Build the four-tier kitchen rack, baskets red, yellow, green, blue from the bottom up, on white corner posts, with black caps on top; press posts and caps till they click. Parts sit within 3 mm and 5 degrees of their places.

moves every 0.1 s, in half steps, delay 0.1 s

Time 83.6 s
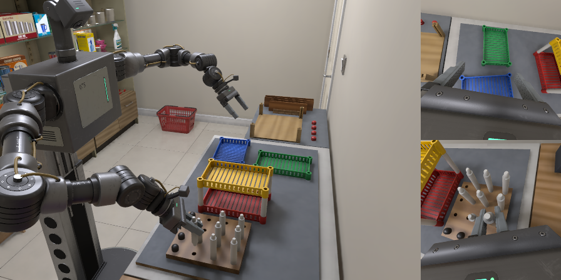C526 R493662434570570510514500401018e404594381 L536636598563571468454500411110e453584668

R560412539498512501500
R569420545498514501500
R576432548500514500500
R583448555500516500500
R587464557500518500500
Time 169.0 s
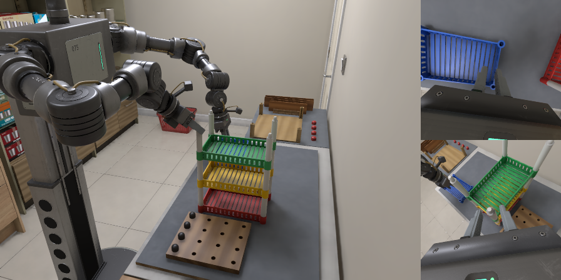C526 R490605488558571540556500417038e433557401 L519667574523597493474499404018e479572629

R488476443500508500500 L498538479505496511500
R482504416500516500500 L499518491
R480524398500522500500
R480536391500524500500
R481540392500526500500
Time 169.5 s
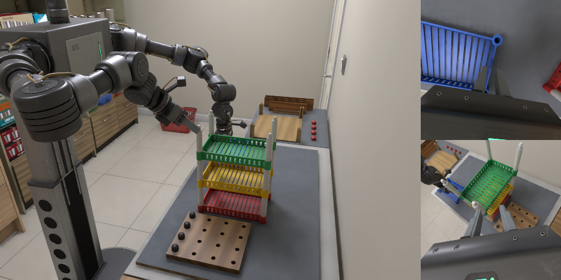C526 R487601472562571534548500412038e422553391 L519677569513599497477500403018e482578616

R481540392500526500500
R479540394500526500500e412516458
R479540394500526500500
R479540394500526500500
R478540392500524500500
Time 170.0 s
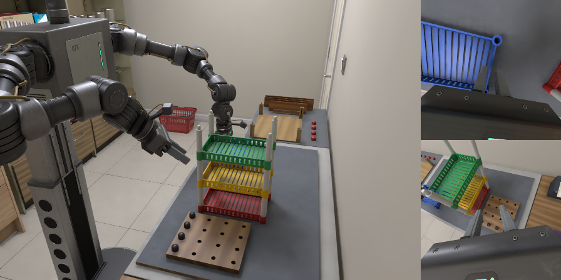C526 R482611444568571519527500404038e400558379 L519677569514599497477500403018e482578616

R479540394499522498500
R481538400499522498500
R483532413500518500500
R488522438500512500500
R492516462
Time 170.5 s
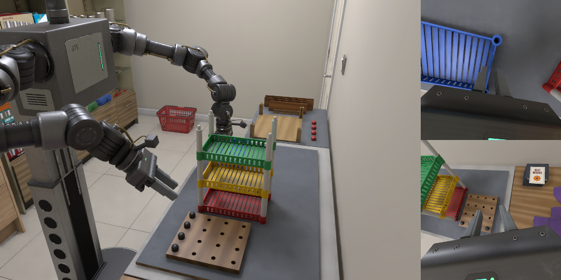C526 R477620418570571506508500400038e380561374 L519677568514599497477500403018e482578616

R496508483498502501500
hold
hold
hold
hold
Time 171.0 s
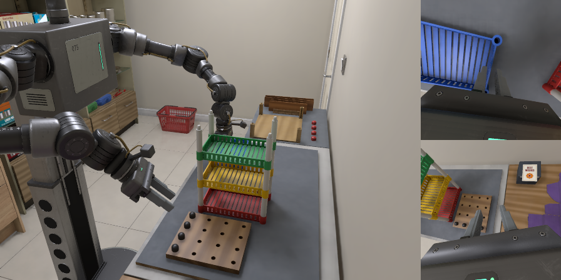C526 R476623413570571503505500400038e377561374 L519677569514599497477500403018e482578616

L500510500
L500524500
R500500500 L500540500
L500544500
L500540500
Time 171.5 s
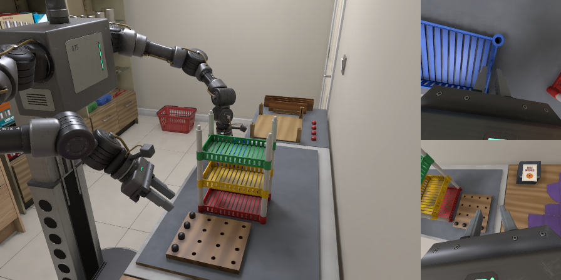C526 R476623413570571503505500400038e377561374 L519682569514599497477500403018e481580615

L500532500
L500518500
hold
hold
L500500500500500500481
hold
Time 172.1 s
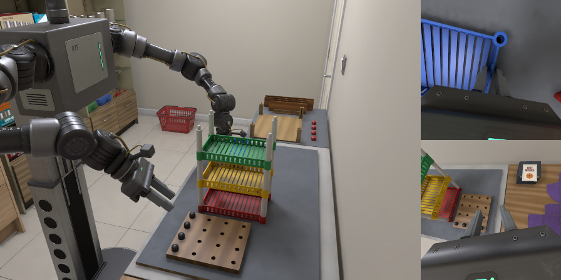C526 R476623413570571503505500400038e377561374 L519688569514599497477500403018e480585612

hold
hold
L500496500
L500486500
L500470500
